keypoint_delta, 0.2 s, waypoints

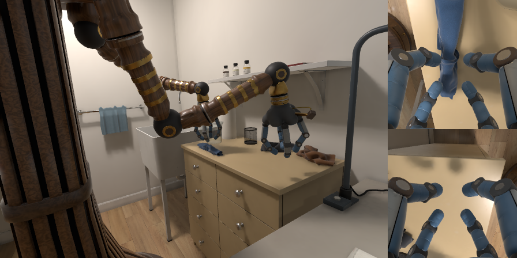R 331 234 716, 15 99 8, -96 12 27, 50, tips 0 -35 179, 35 0 179, 0 35 179, -35 0 179. L 72 262 1124, 9 100 4, 31 -7 95, 56, tips 0 38 179, 38 0 179, 0 -38 179, -38 0 179. Base. Camera 494, -1 18 98, 100 7 0

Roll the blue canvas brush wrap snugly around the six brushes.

R501500500503499499495500501t500500500i500500500m500500500r499500500 L496515505496501496500499504t500500500i500500500m500500500r500500500 B501500500
